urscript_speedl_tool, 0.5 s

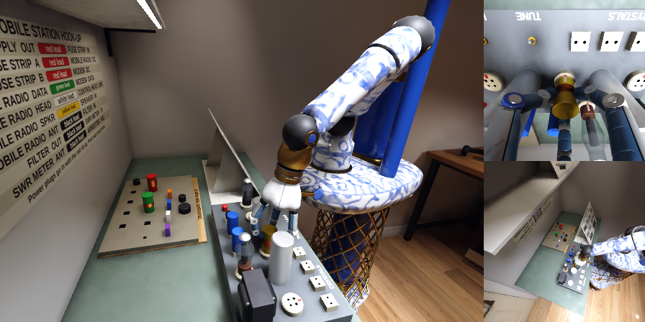R 76 386 455, -18 98 -4, -27 -9 -96, 28, tips 0 -20 145, 19 12 145, -20 12 145. Base. Camera 497, 1 40 92, 100 -3 0

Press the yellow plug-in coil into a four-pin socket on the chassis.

speedl(in_tool([-0.004, 0.004, -0.020, 0.00, 0.00, 0.00]), a=5)
rq_move(229)
set_thumb([0.000, -0.035, 0.017])
set_index([0.045, 0.027, 0.027])
set_middle([-0.042, 0.023, 0.026])
set_base([0.000, 0.000, 0.000])
